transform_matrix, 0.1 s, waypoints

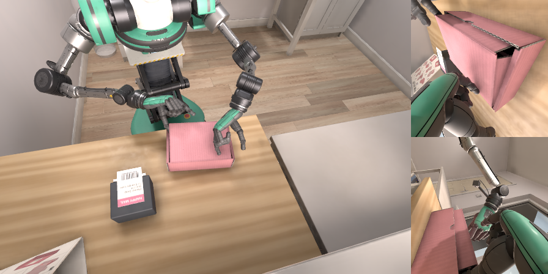R 540 -43 861, 81 33 -49, 1 82 57, 64, tips 15 -7 123, 15 101 125, 6 43 74, -10 40 66, -21 39 60. L 702 77 851, 77 -2 -63, 31 89 34, 46, tips 15 -5 124, 14 -88 126, 7 -44 75, -10 -40 66, -21 -39 60. Base. Camera 963 -161 1447, -47 25 -84, 39 92 5
right matrix: -0.587 0.015 0.810 0.540 0.471 0.820 0.326 -0.043 -0.659 0.573 -0.488 0.861; gripper: 0.064; thumb: 0.015 -0.007 0.123; index: 0.015 0.101 0.125; middle: 0.006 0.043 0.074; ring: -0.010 0.040 0.066; little: -0.021 0.039 0.060
left matrix: -0.556 0.306 0.773 0.702 0.456 0.890 -0.025 0.077 -0.695 0.339 -0.634 0.851; gripper: 0.046; thumb: 0.015 -0.005 0.124; index: 0.014 -0.088 0.126; middle: 0.007 -0.044 0.075; ring: -0.010 -0.040 0.066; little: -0.021 -0.039 0.060
base: 0.000 0.000 0.000

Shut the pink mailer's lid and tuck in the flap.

right matrix: -0.577 0.007 0.817 0.540 0.496 0.798 0.343 -0.045 -0.649 0.603 -0.463 0.862; gripper: 0.061; thumb: 0.017 -0.005 0.124; index: 0.016 0.101 0.125; middle: 0.006 0.043 0.075; ring: -0.010 0.040 0.065
left matrix: -0.557 0.306 0.772 0.702 0.458 0.889 -0.022 0.077 -0.693 0.342 -0.635 0.849; index: 0.014 -0.089 0.125; middle: 0.007 -0.044 0.074; ring: -0.010 -0.040 0.067
base: -0.001 0.000 0.000
